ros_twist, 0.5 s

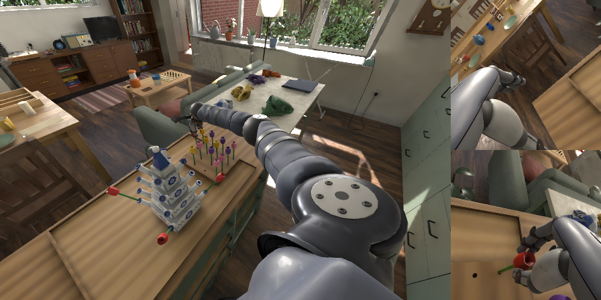R 728 -465 145, 0 -1 -100, 92 -40 0, 21, tips 15 28 125, 24 64 125, 6 64 126, -10 41 65, -21 39 58. L 534 295 454, 0 0 -100, -100 0 0, 96, tips 15 12 123, 21 -106 124, 4 -106 125, -13 -107 122, -28 -104 102. Base. Head -46 43. Camera 108 -59 706, 51 -52 -68, -72 -70 0

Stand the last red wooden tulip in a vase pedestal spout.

right_twist: {linear: {x: 0.001, y: 0.000, z: 0.054}, angular: {x: 0.00, y: 0.00, z: 0.00}}
right_gripper: {position: 0.006}
right_thumb: {thumb_x: 0.000, thumb_y: 0.000, thumb_z: 0.000}
right_index: {index_x: 0.000, index_y: 0.000, index_z: 0.000}
right_middle: {middle_x: 0.000, middle_y: -0.003, middle_z: 0.000}
right_ring: {ring_x: 0.000, ring_y: 0.000, ring_z: -0.006}
right_little: {little_x: 0.000, little_y: 0.000, little_z: -0.005}
left_twist: {linear: {x: 0.000, y: 0.000, z: 0.000}, angular: {x: 0.00, y: 0.00, z: 0.00}}
left_gripper: {position: 0.096}
left_thumb: {thumb_x: 0.000, thumb_y: 0.000, thumb_z: 0.000}
left_index: {index_x: 0.000, index_y: 0.000, index_z: 0.000}
left_middle: {middle_x: 0.000, middle_y: 0.000, middle_z: 0.000}
left_ring: {ring_x: 0.000, ring_y: 0.000, ring_z: 0.000}
left_little: {little_x: 0.000, little_y: 0.000, little_z: 0.000}
cmd_vel: {linear: {x: 0.000, y: 0.000}, angular: {z: 0.000}}
head: {pan: 0.00, tilt: 0.00}
